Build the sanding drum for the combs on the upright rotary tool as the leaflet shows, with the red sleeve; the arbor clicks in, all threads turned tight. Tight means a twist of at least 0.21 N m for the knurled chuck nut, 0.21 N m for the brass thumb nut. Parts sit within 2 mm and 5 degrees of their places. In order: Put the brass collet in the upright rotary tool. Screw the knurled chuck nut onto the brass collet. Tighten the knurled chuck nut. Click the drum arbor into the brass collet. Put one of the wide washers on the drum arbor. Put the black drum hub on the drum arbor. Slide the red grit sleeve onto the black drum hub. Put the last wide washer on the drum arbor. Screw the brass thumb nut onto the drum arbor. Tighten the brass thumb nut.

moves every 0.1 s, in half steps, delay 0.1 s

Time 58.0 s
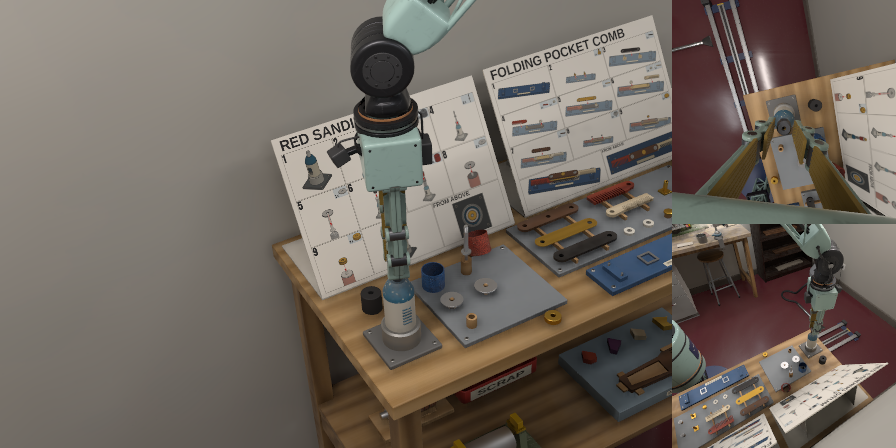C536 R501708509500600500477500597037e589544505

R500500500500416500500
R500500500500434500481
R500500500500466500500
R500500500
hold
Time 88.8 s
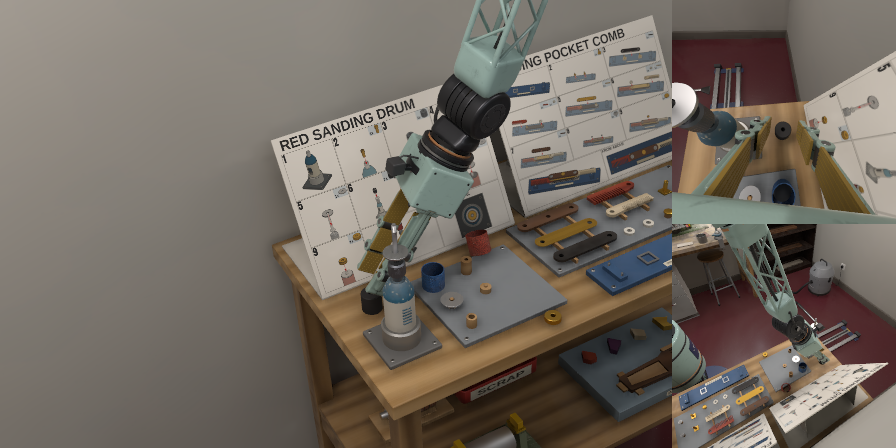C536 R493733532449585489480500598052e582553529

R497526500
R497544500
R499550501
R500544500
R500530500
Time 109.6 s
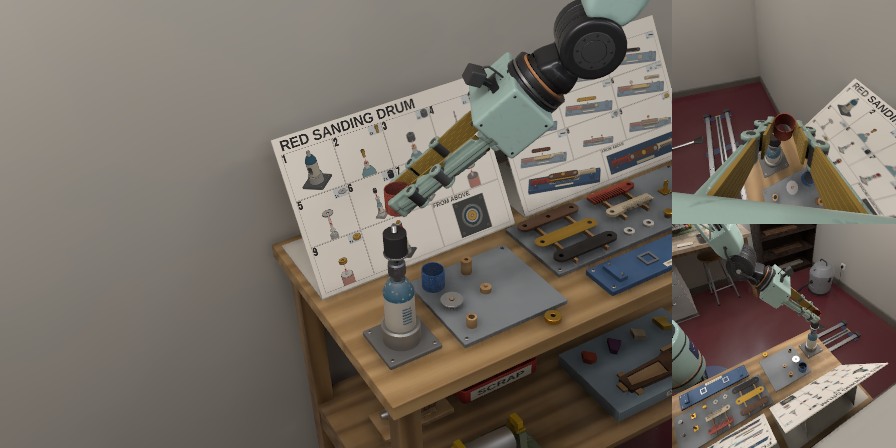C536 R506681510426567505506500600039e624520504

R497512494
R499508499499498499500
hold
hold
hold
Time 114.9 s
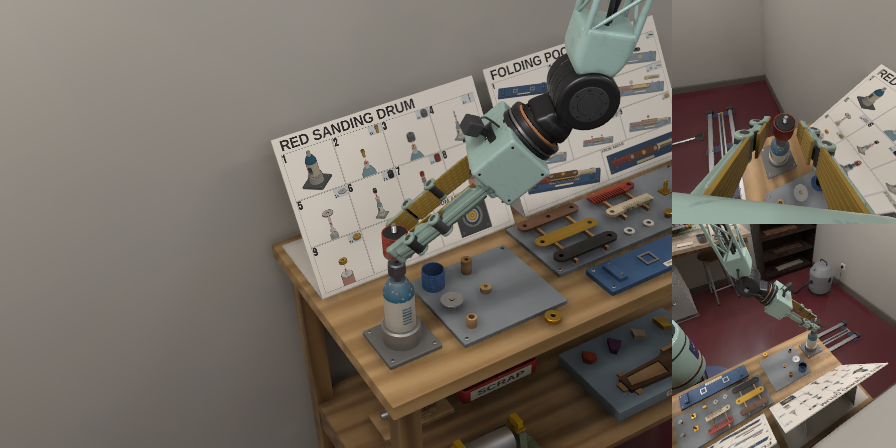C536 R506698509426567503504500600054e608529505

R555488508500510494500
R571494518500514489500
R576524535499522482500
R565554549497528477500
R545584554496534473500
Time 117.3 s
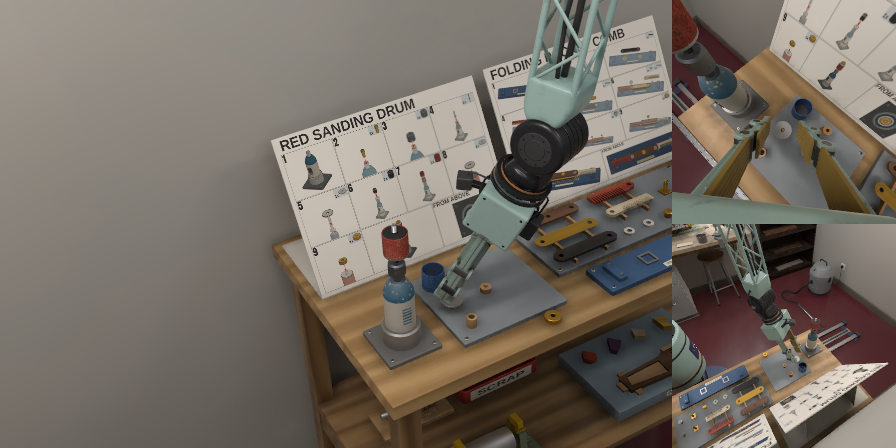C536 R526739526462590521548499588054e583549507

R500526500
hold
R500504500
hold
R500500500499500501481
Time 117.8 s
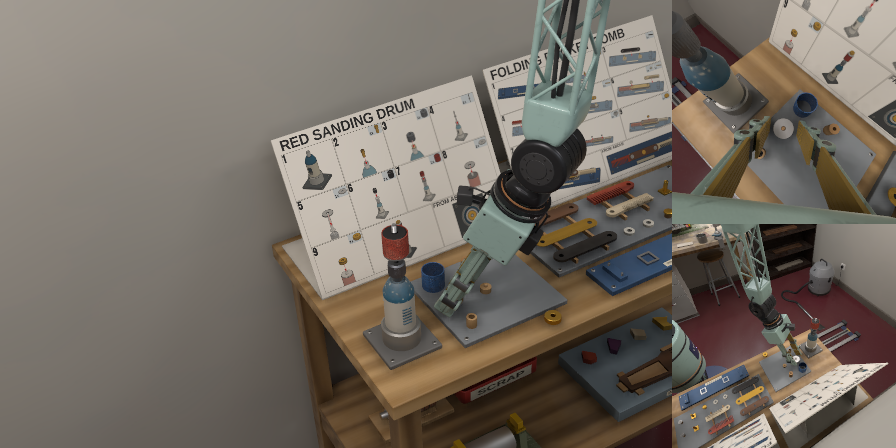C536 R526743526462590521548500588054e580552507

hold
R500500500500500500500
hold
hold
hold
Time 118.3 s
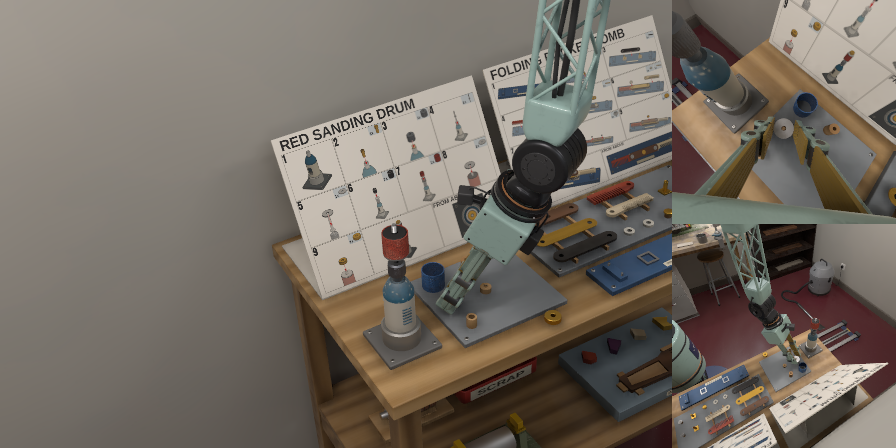C536 R526743526461590521548500588039e580552507

R500486500
R500468500499500501500
R500442497497496503500
R499424499496494504500
R496404499493490504500
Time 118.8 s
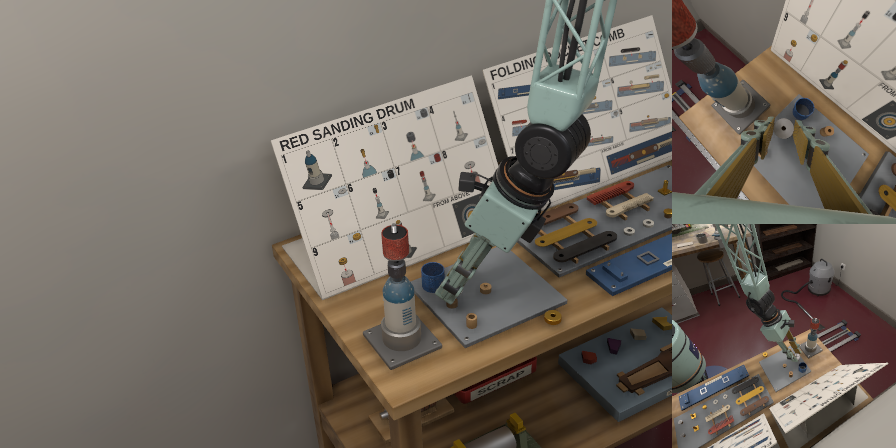C536 R526733526459589519546502589039e589543508

R492394497491488503500
R489390494491484503500
R486388489494482503500
R482388487497480503500
R475390483499478501500
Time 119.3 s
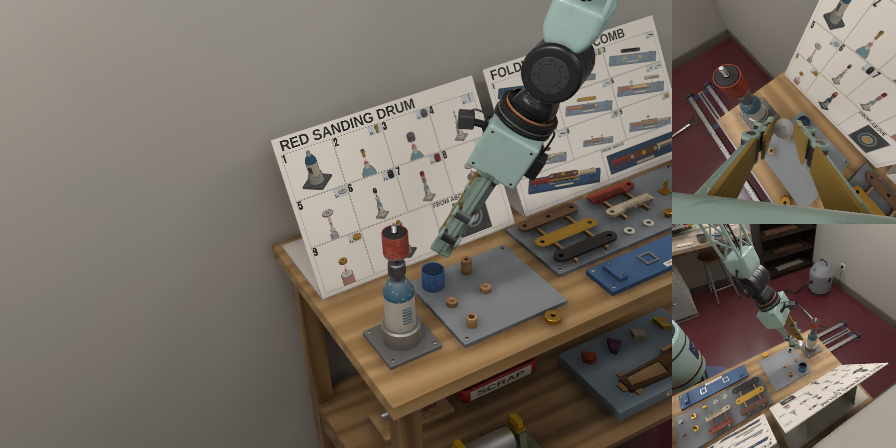C536 R523705524455589509533507594039e615525510

R465396476501476501500
R458402469504476501500
R444416457507476501500
R433432448508476500500
R433466448507480499500
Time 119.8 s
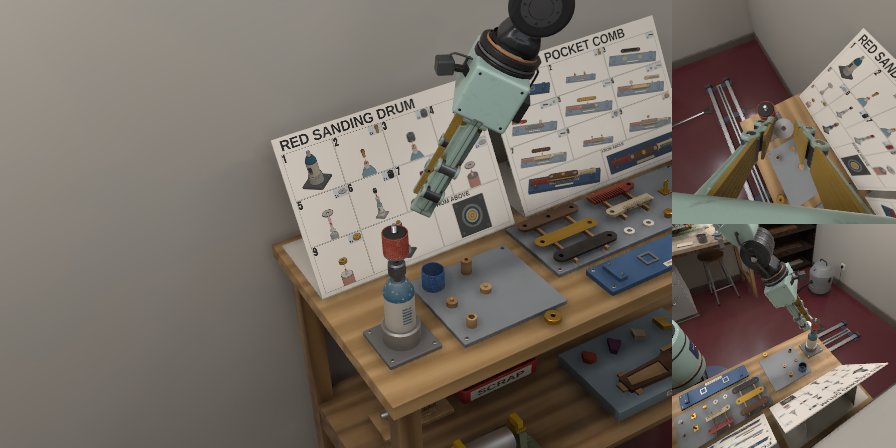C536 R512682516454589503512503599039e628518507

R441496454504484499500
R458516469501490499500
R478518480500494500500
R494512491
hold
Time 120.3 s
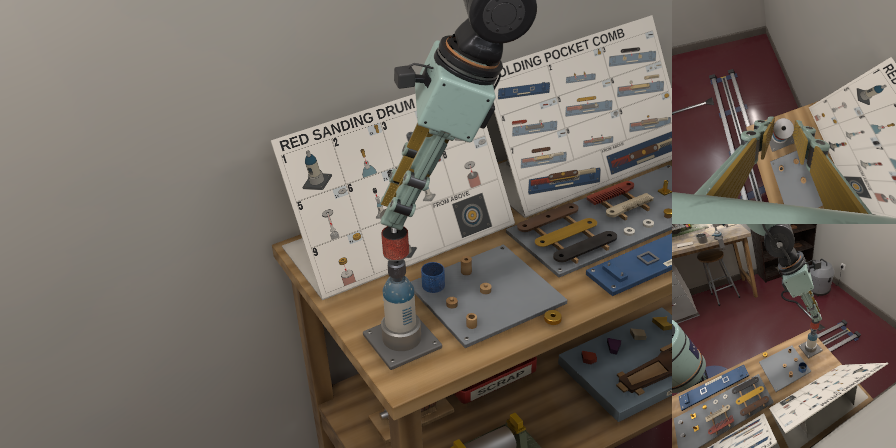C536 R503684509456590502504500600039e621522504

hold
hold
hold
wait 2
R500502500
R500506500
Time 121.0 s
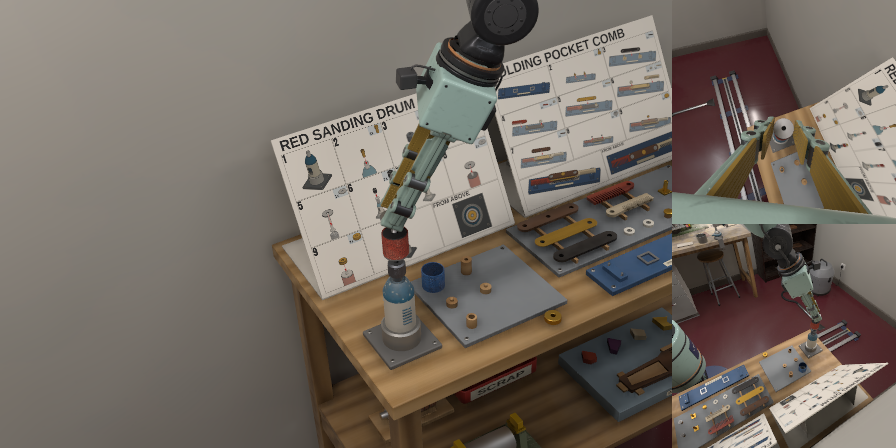C536 R503684509456590502504500600039e621522504

R501510501
R501512501
R500512500
R500512500
R500510500
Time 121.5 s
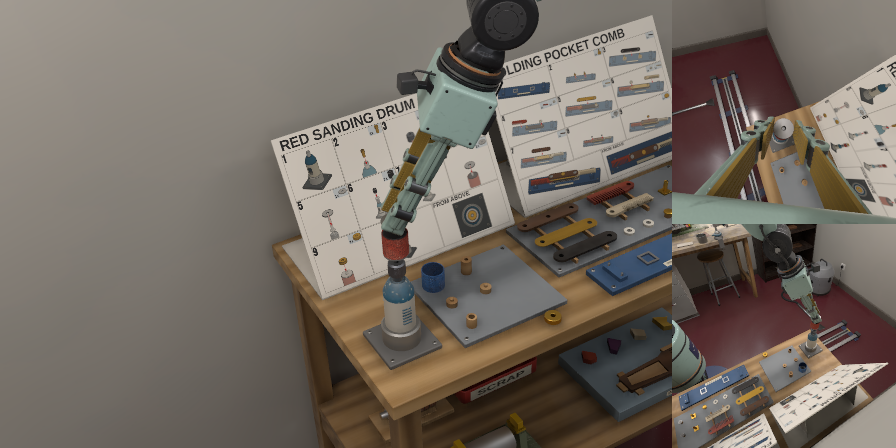C536 R503686509456590502504500600039e619523504

R500510500
R500510500
R500510500
R500510500
R500510500
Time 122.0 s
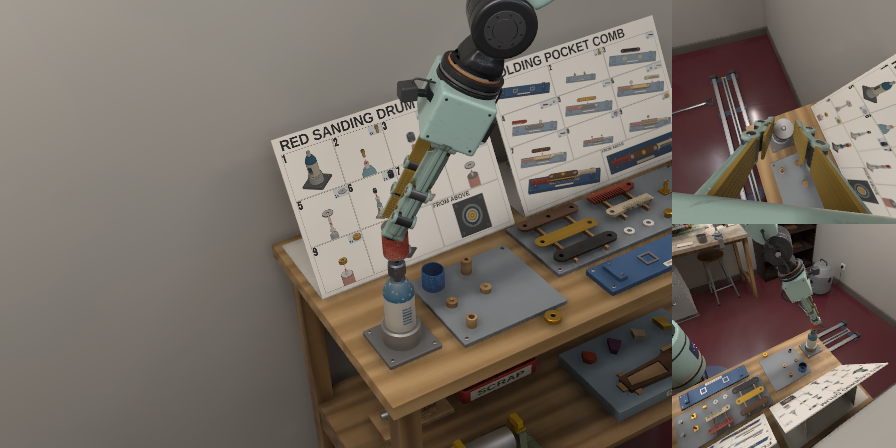C536 R503689509456590502504500600039e617524504

R500508500
hold
hold
hold
R499502501500500500513
hold
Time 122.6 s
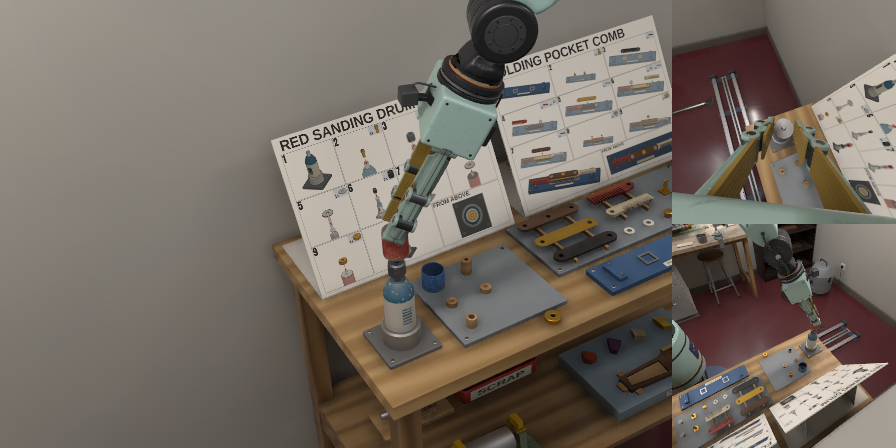C536 R503690509456590502504500600039e616524504

hold
hold
hold
hold
R513496499501494499500
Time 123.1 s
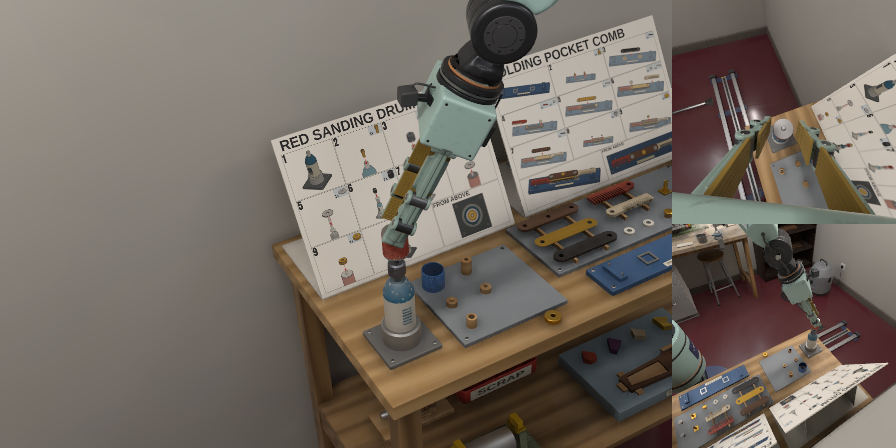C536 R503691509456590502504500600052e616524504

R528494500506488497500
R557498500513474496500
R581508502520462492500
R593520506524448487500
R595526508527438485490
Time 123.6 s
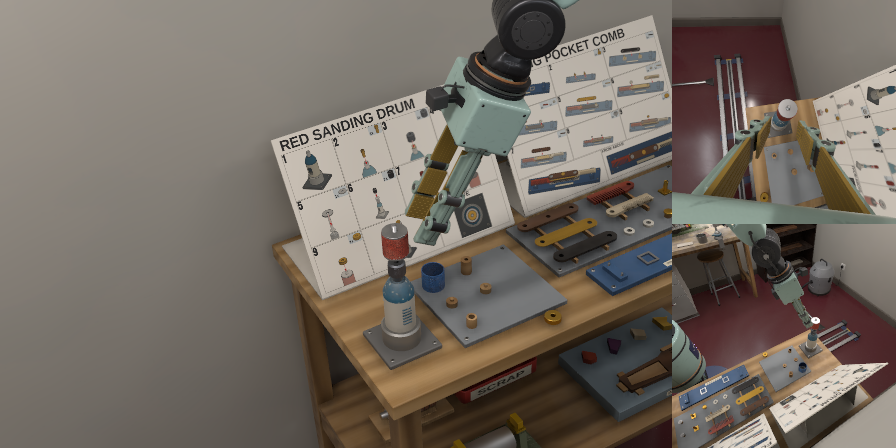C536 R518691509459591502477488597052e624520504

R589536508527432482500
R585538506526432480500
R576542506524432482500
R572544508521432482500
R569546508520432480500
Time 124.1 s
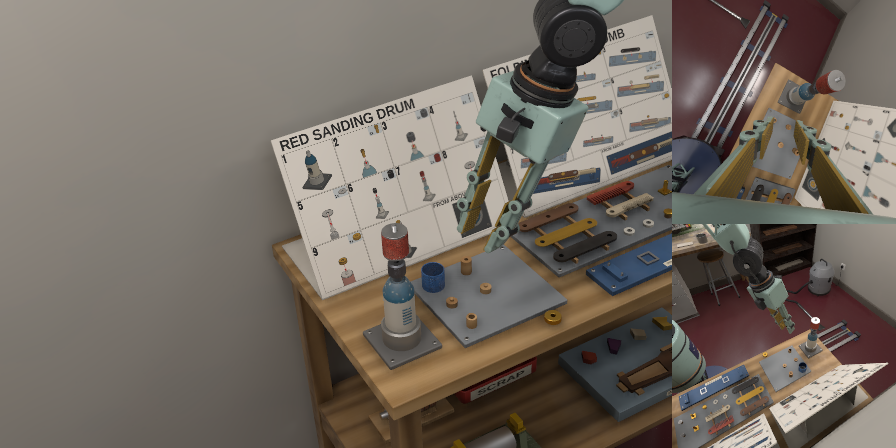C536 R539701511470595502425475561042e625520506

R566546508517432480500
R566552505516432482500
R565558506514432480500
R562564506513432479500
R559572506509432477500
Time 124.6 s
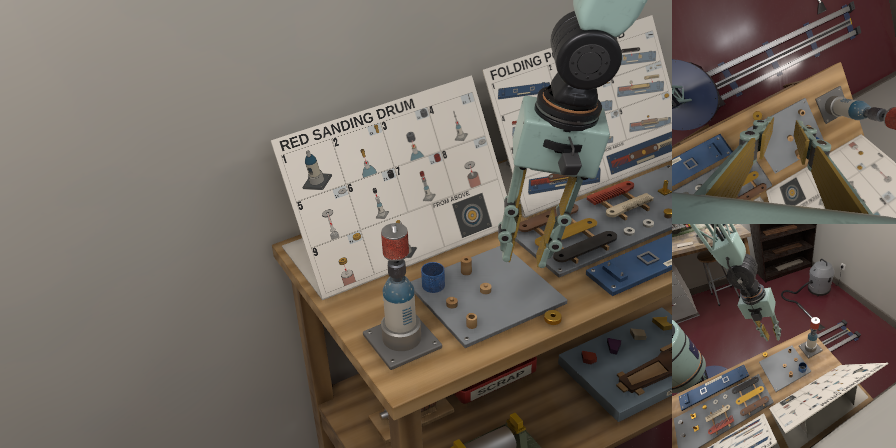C536 R556715513484599501401484503042e617524508

R554578506506436477500
R541576505503448480500
R528566503502462484500
R514548503500476489500
R506530500500486492500
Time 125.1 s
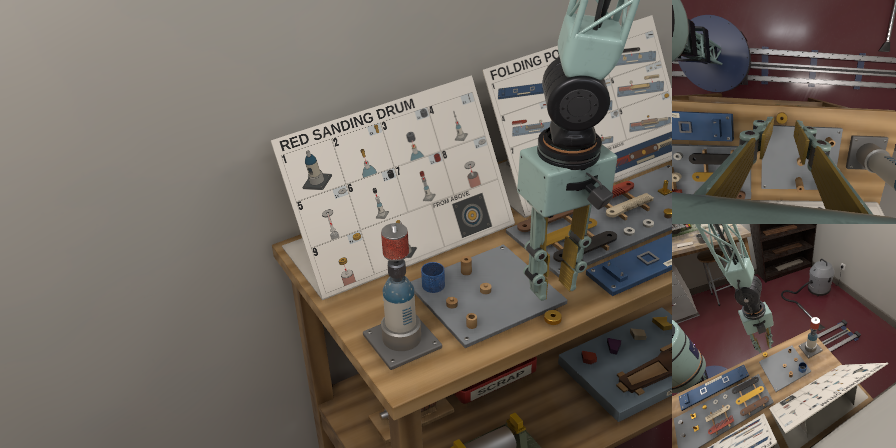C536 R565733514498600500408498461042e600535511

hold
R500502500
hold
hold
hold
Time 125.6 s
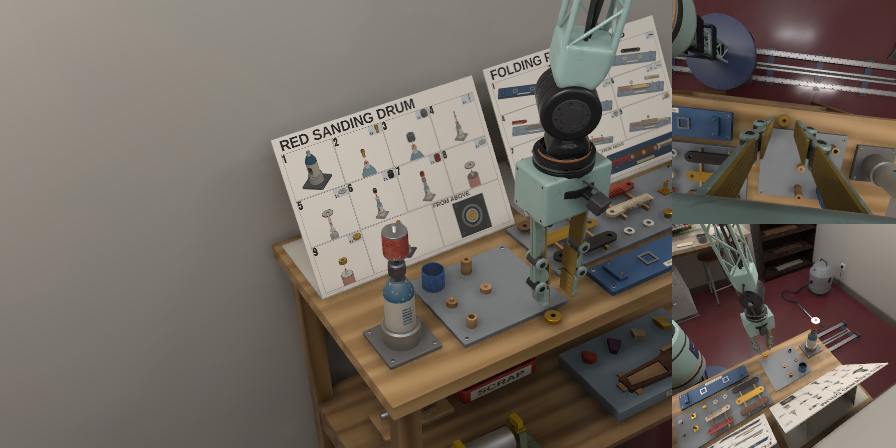C536 R566734514500600500409500459042e598536511

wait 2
R500510500
R500518500
R500532500
R500538500
R499542501
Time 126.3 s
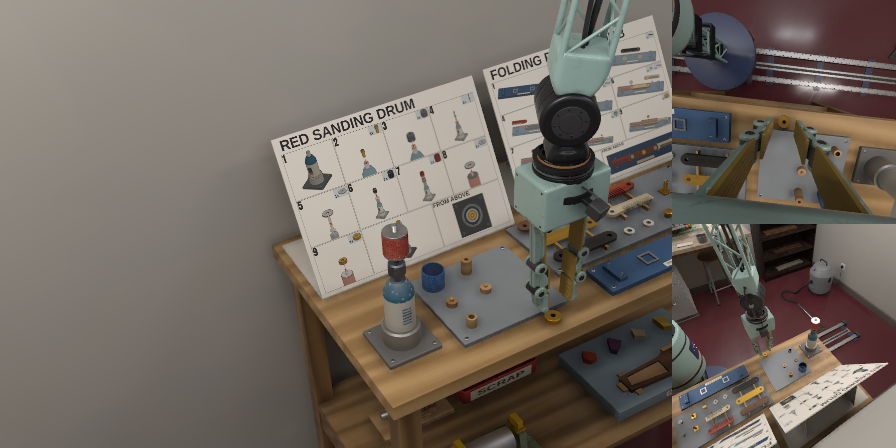C536 R566739514501600500409500459042e593541511

R500540500
R500530500
R500520500
R500508500
hold
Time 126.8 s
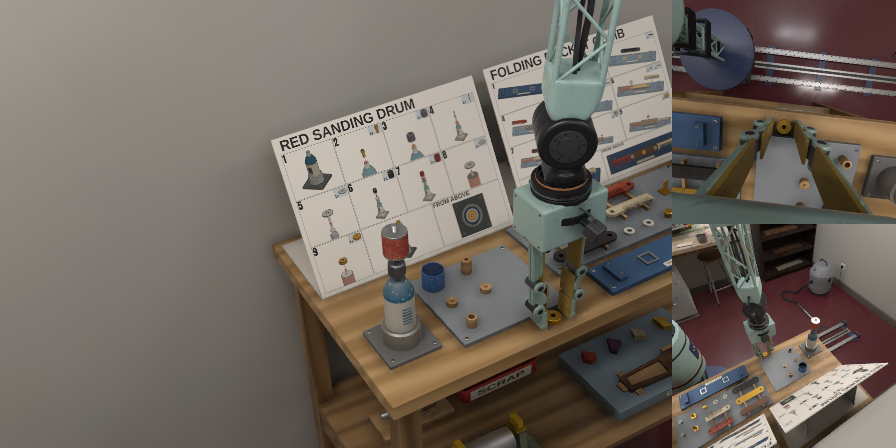C536 R565747514501600500409500459042e587546512

hold
R501500501500500500475
hold
R500500500
hold
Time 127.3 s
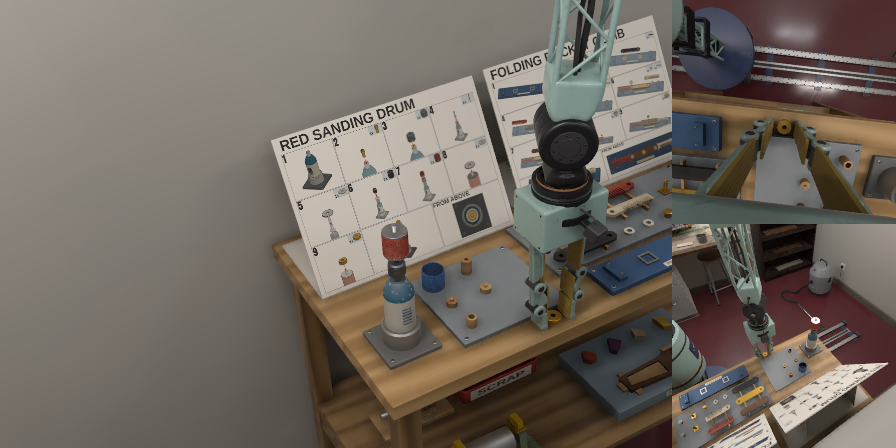C536 R566747514500600500409500459030e587546512

hold
hold
hold
hold
R500484500501498501500
R500466500500496503500
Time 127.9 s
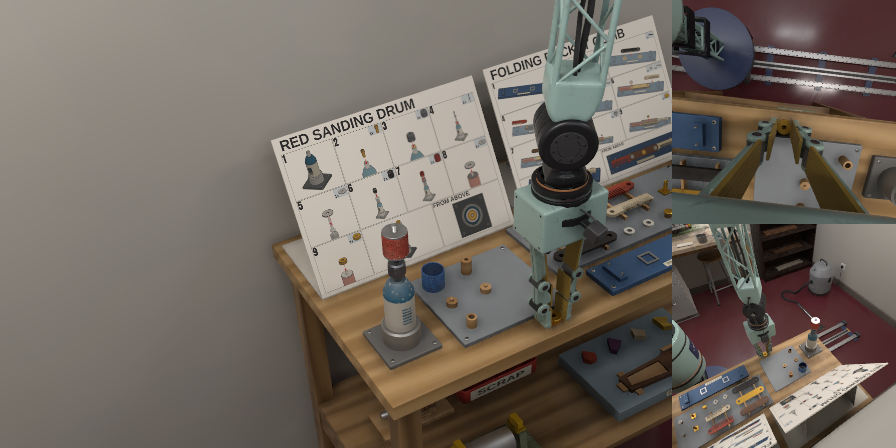C536 R565746514500600500409500459026e587545512

R499438499500492503500
R494418500501488504500
R489398500501482504500
R482390498501478504500
R472386497501474504500
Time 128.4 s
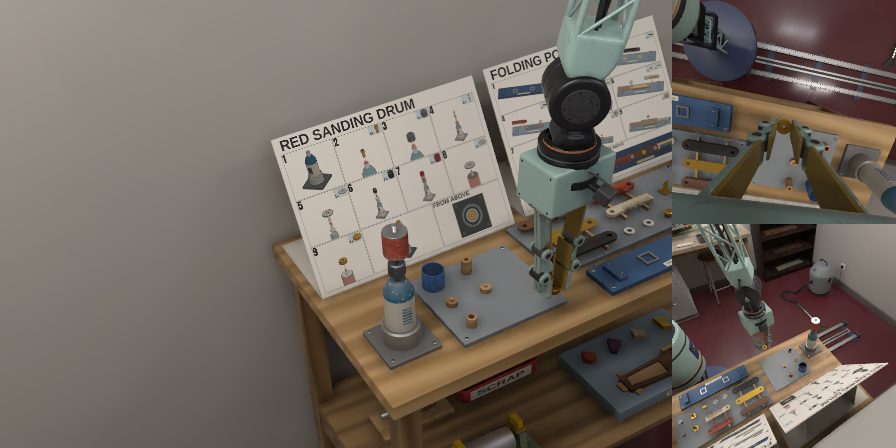C536 R563724514495600501415496447026e608529509

R463388497501472504500
R452392497501470501500
R442398495501468501500
R429406494501466499500
R419414492501466499500
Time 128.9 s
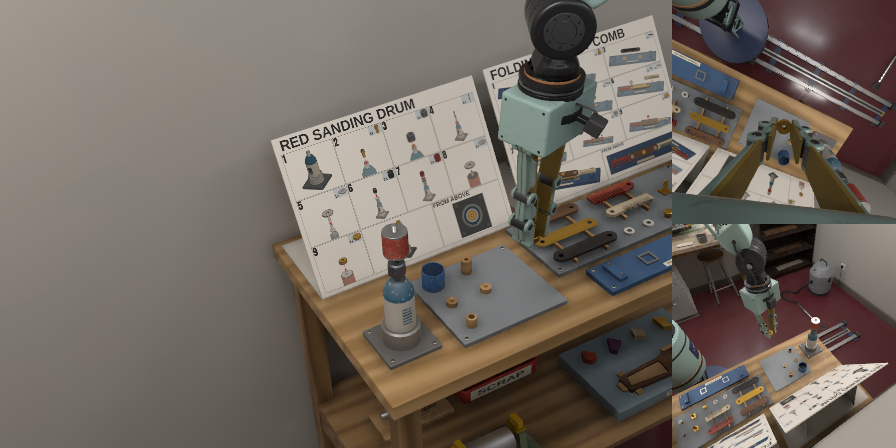C536 R551697513493600501432496426026e628518507

R408426492500466497500
R400436492500466497500
R391450492500468497500
R387462491500470497500
R383478489501472499500
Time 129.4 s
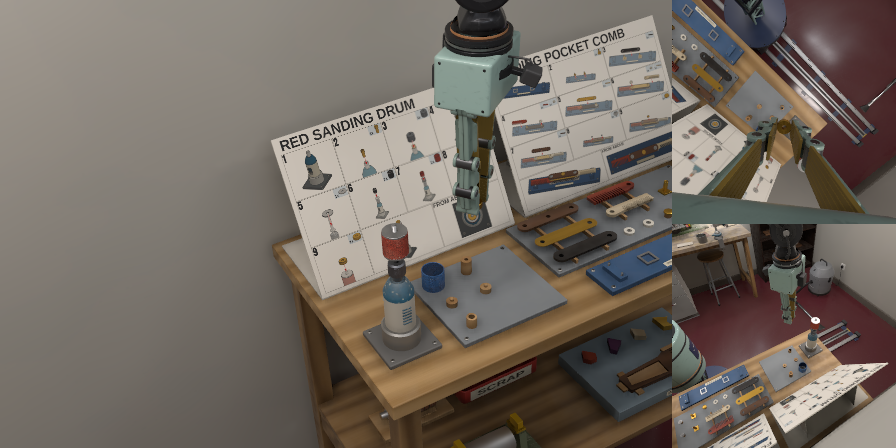C536 R526681511498600500456499410026e620522506

R384490491501474499500
R398502491500480500500
R417510492499486501500
R445514495500492503500
R466516497500496503500
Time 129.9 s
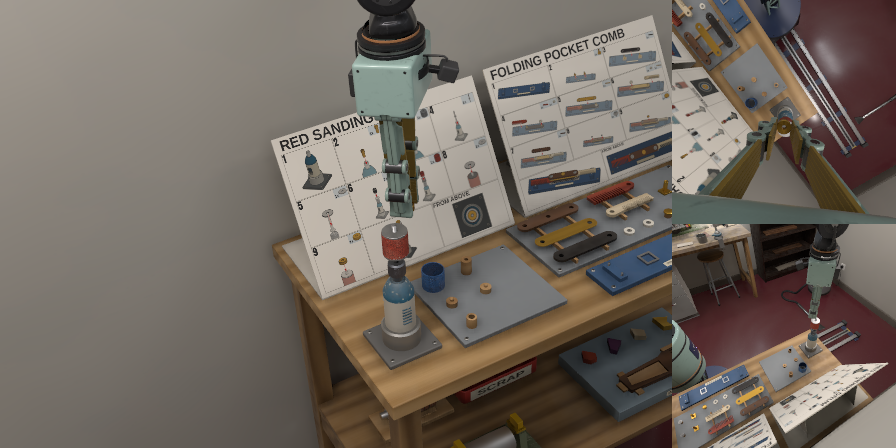C536 R503681509502600500471501404026e602533505

R484512498
hold
hold
hold
hold
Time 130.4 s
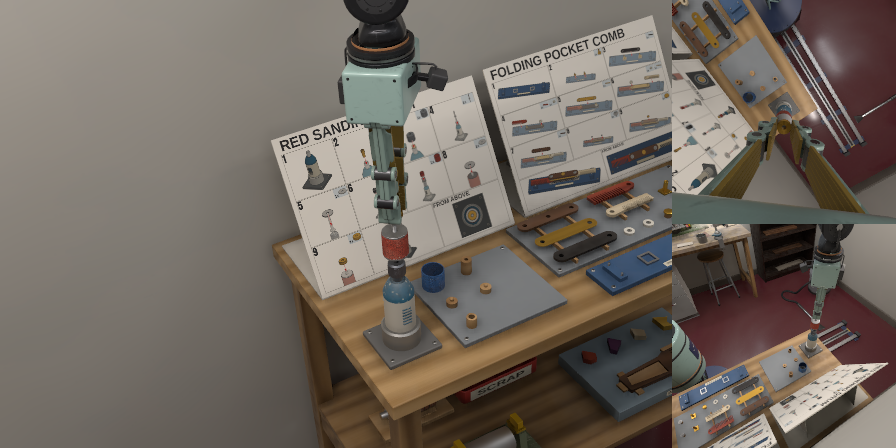C536 R501682509500600500472500404026e601534505

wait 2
R500502500500498500500
R500506500
R500508500
R500510500
R500508500
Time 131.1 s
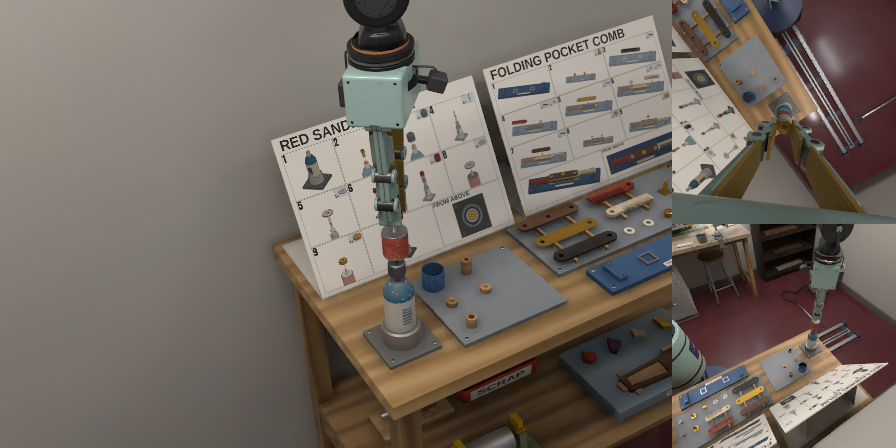C536 R501684509500600500472500404026e600535505

R500510500
R500508500
R500510500
R500510500
R500510500
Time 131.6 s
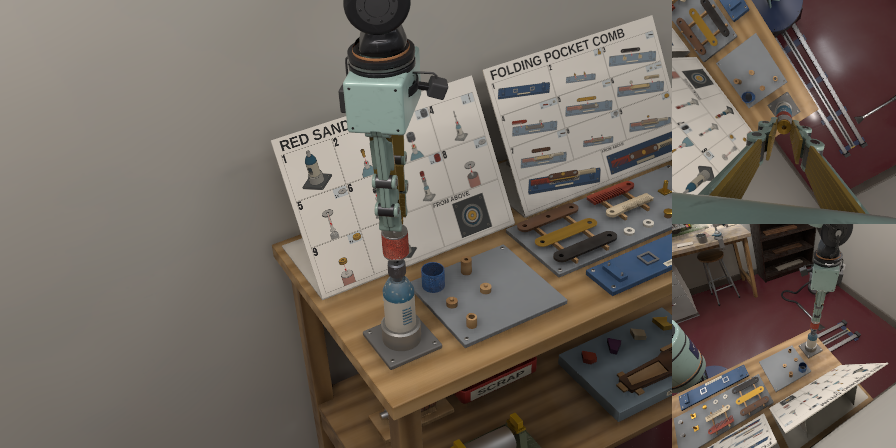C536 R501686509500600500472500404026e599536505

R500508500
hold
R500500500
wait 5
R501500499
R501500499500506500500
R501502499500534500500
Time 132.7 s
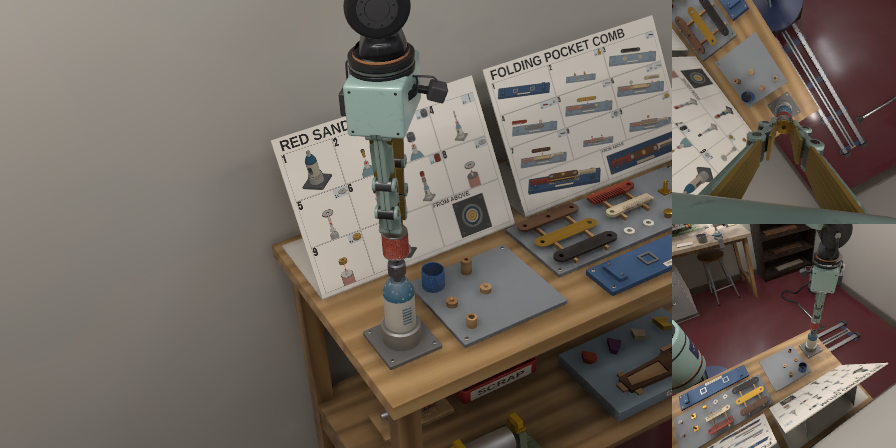C536 R501687509500600500471500404026e599536505

R501502501500564500500
R503502500500582500500
R501502499500586500500
R501502499500584500500
R501500499500584500500
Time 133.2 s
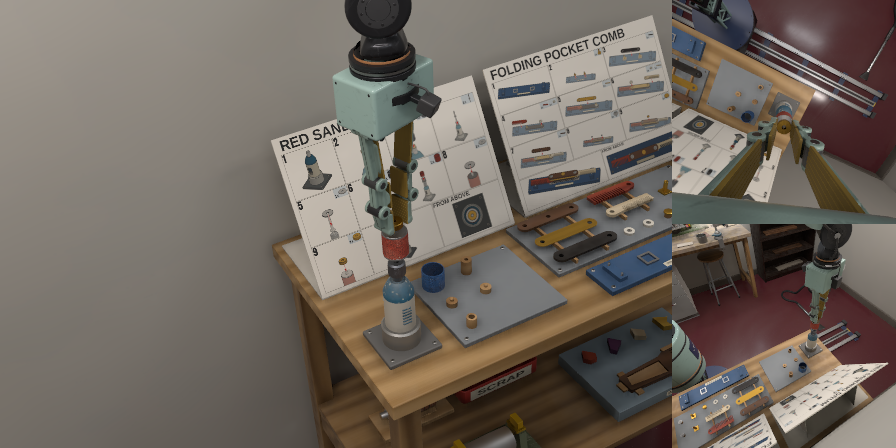C536 R501687509500600500418500443026e599536505

R501500499500584500500
R501500499500584500500
R501500499500584500500
R500500500500584500500
R500500500500584500500
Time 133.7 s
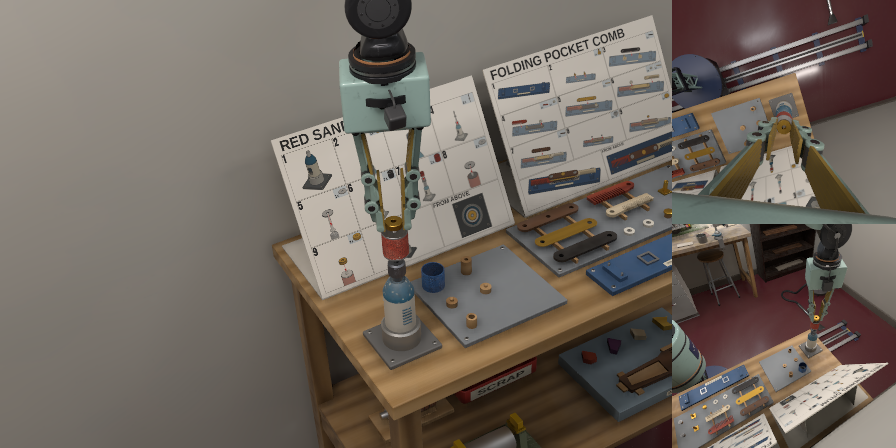C536 R501687509500600500401500515026e599536505

R500500500500586500500
R501500499500586500500
R501500499500584500500
R500500500500582500500
R500500500500582500500
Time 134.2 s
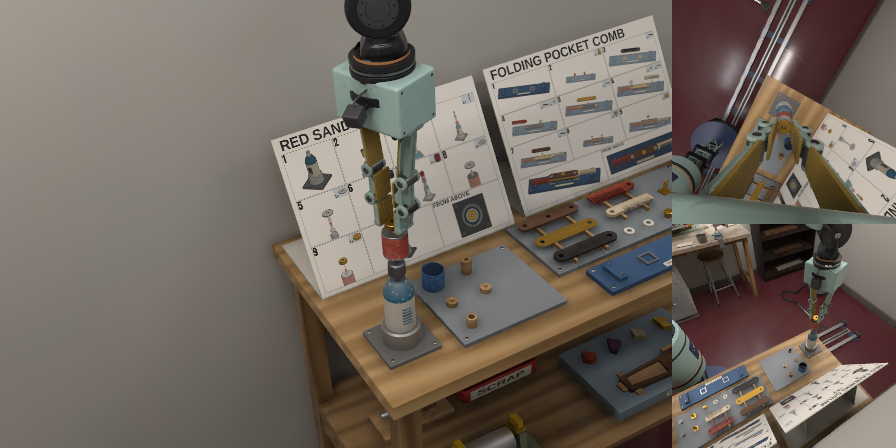C536 R501687509500600500439500579026e599536505

R500500500500584500500
R500500500500584500500
R500500500500584500500
R500500500500584500500
R500500500500582500500
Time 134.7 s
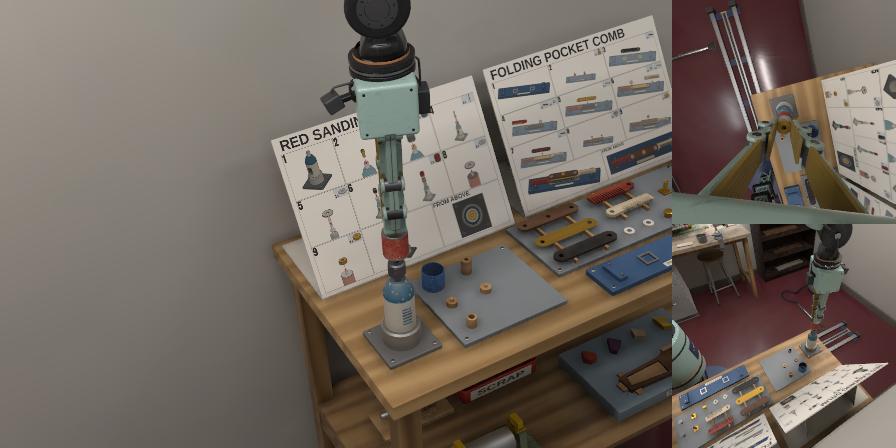C536 R501687509500600500510500600026e598536505

R500500500500582500500
R500500500500584500500
R500500500500584500500
R500500500500584500500
R500500500500584500500
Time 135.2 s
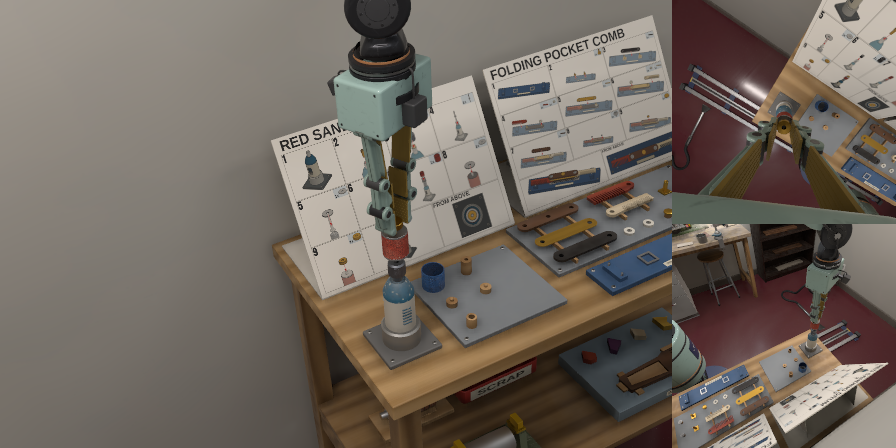C536 R501687509500600500575500566026e598536505

R500500500500584500500
R500500500500584500500
R500500500500584500500
R500500500500584500500
R500500500500584500500
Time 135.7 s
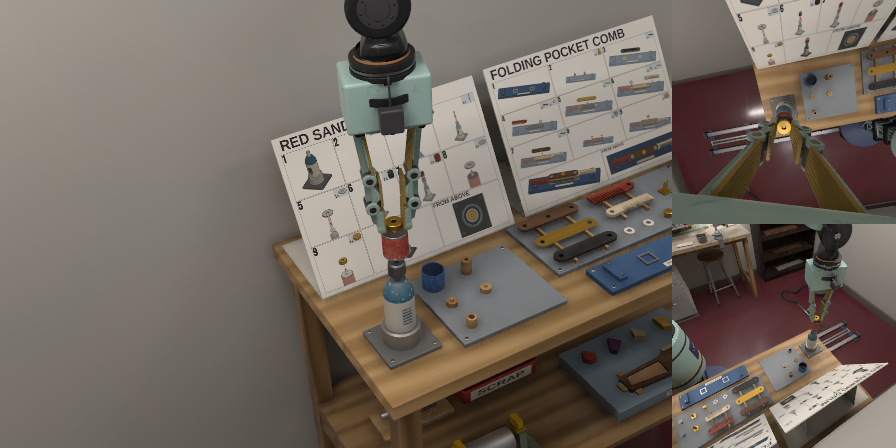C536 R501687509500600500600500496026e599536505

R500500500500584500500
R500500500500584500500
R500500500500584500500
R500500500500584500500
R501500501500584500500
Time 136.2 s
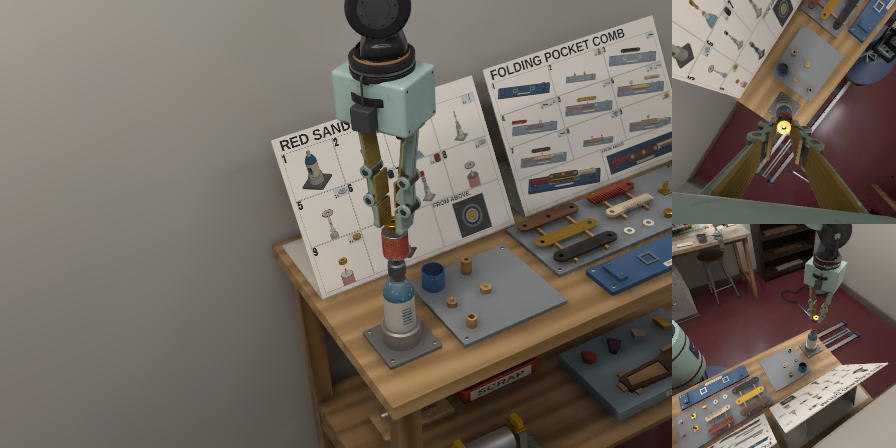C536 R501687509500600500570500429026e598536505

R501500501500584500500
R501500499500578500500
R501498499500550500500
hold
hold
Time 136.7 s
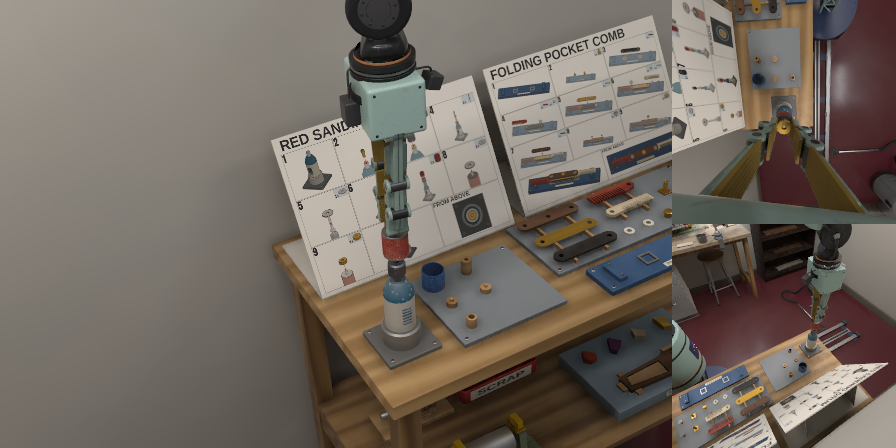C536 R501687509500600500524500403026e599536505

hold
R500500500500502500510
hold
hold
hold
hold
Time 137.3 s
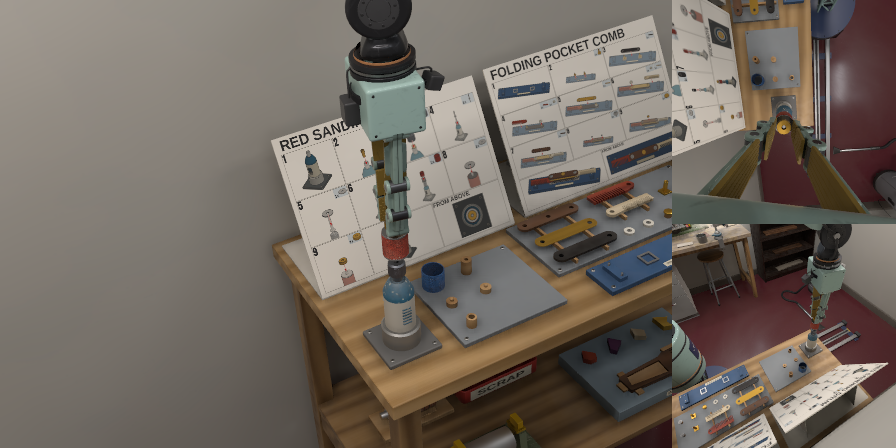C536 R501687509500600500523500403036e599536505

hold
R501500501500480500500
R501500501500448500500
R500500500500424500500
R499500499500416500500
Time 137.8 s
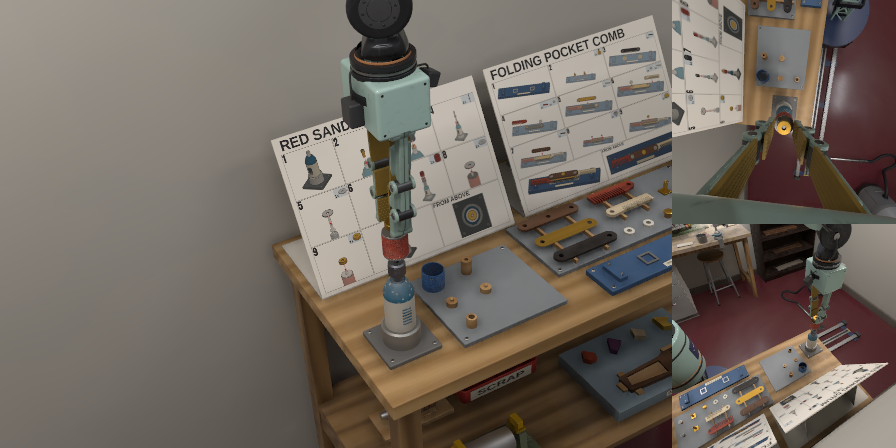C536 R501687509500600500552500415036e599536505

R500502500501416499500
R500500500501416499500
R500500500500416500500
R500500500500416500500
R501500501500416500500
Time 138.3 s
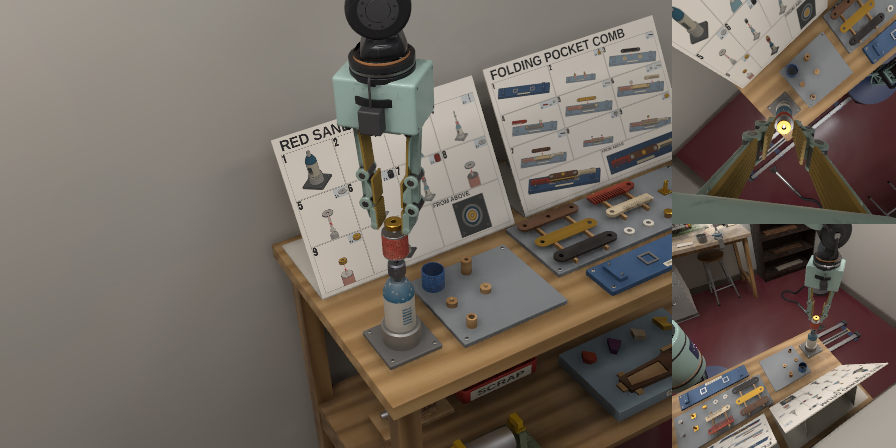C536 R501687509500600500597500474036e599536505

R500500500500416500500
R500500500500416500500
R500500500500418500500
R500500500500418500500
R500500500500416500500
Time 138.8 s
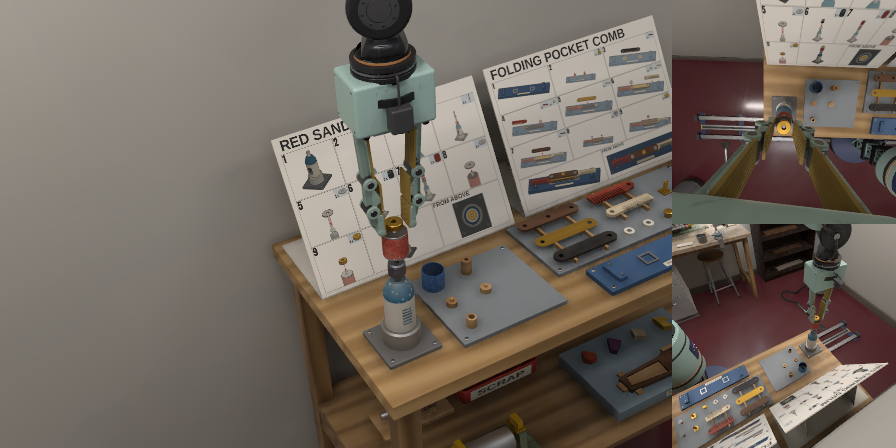C536 R501687509500600500588500547036e599536505

R500500500500416500500
R500500500501416499500
R500500500501416499500
R499500499500416500500
R500500500500416500500
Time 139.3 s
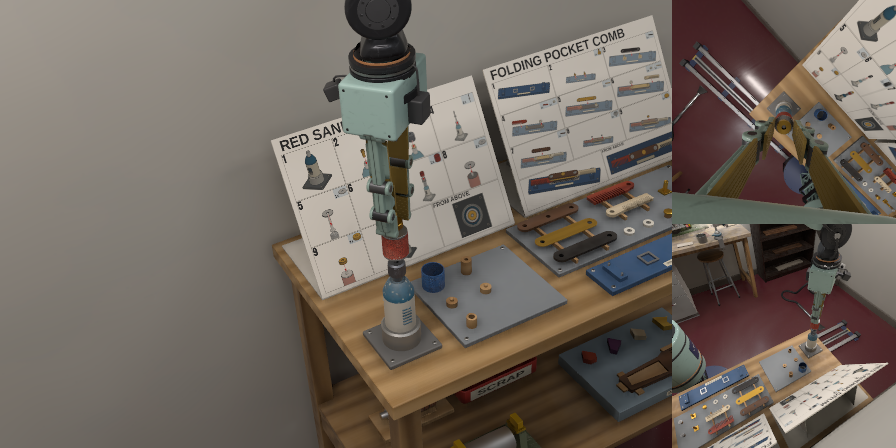C536 R501688509500600500531500595036e598536505

R501500501500416500500
R500500500500416500500
R500500500500418500500
R500500500500418500500
R500500500500416500500
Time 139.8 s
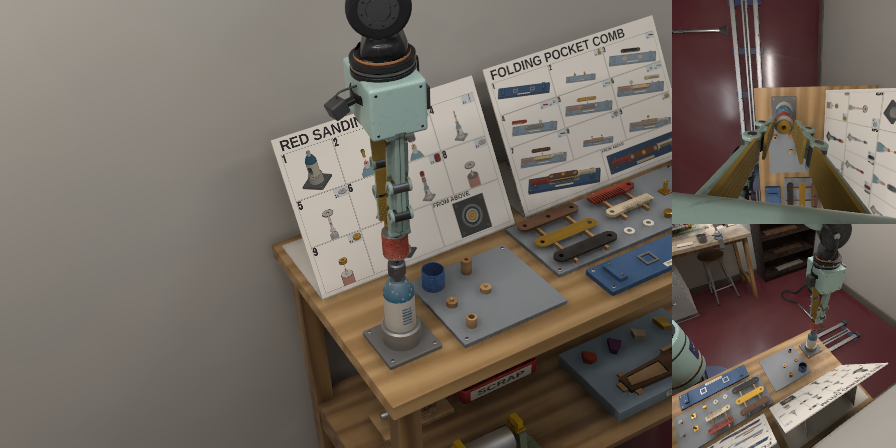C536 R501687509500600500458500591036e599536505

R500500500500416500500
R500500500500416500500
R500500500500416500500
R500500500500416500500
R500500500500416500500
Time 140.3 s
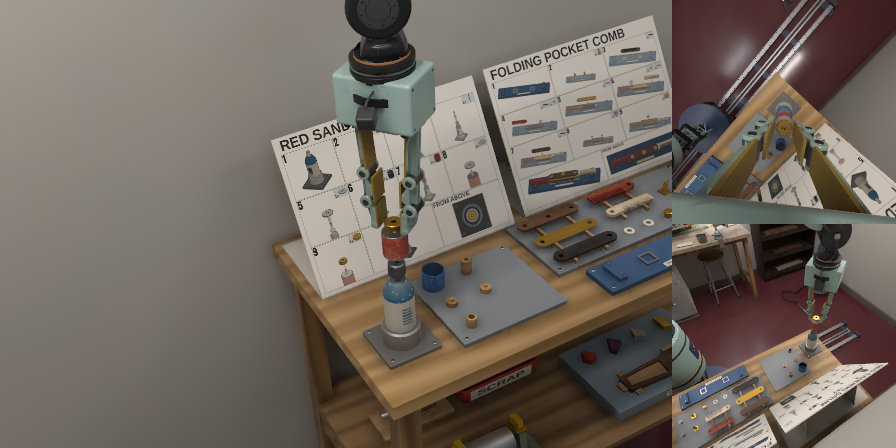C536 R501687509500600500407500536036e598536505

R500500500500416500500
R500500500500416500500
R500500500501418501500
R500500500501418501500
R500500500500416500500
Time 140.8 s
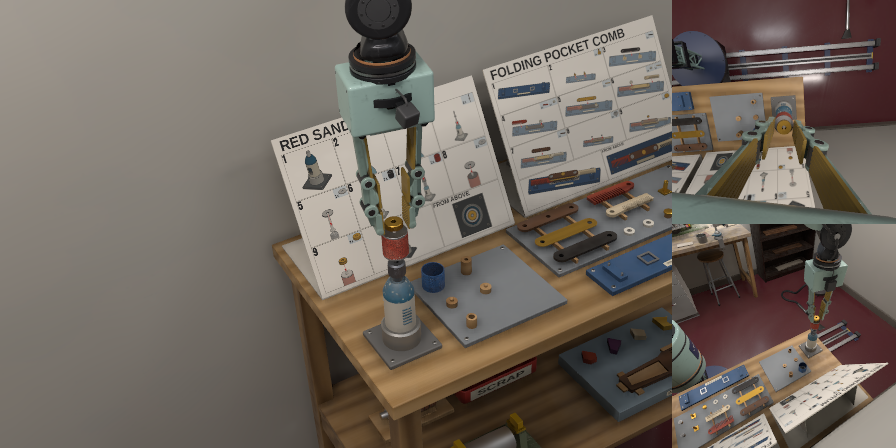C536 R501687509500600500407500463036e599536505

R500500500500416500500
R500500500500416500500
R501500499500416500500
R500500500500416500500
R500500500500434500481
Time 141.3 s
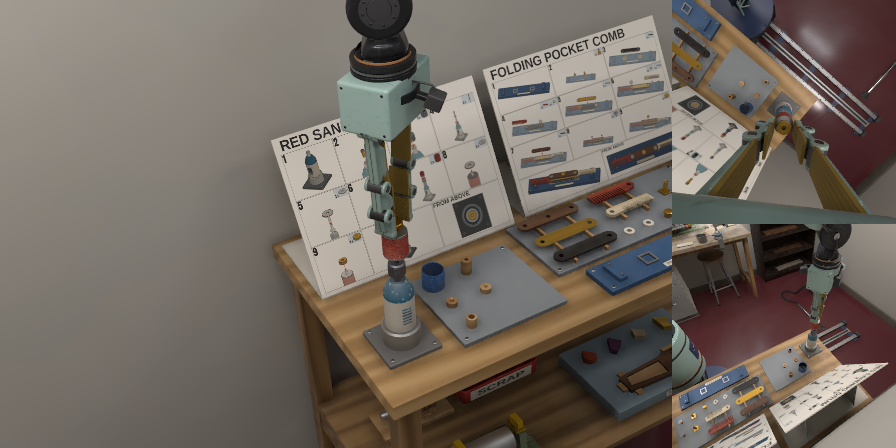C536 R501688509500600500459500409036e599536505

R500500500500466500500
hold
hold
hold
hold
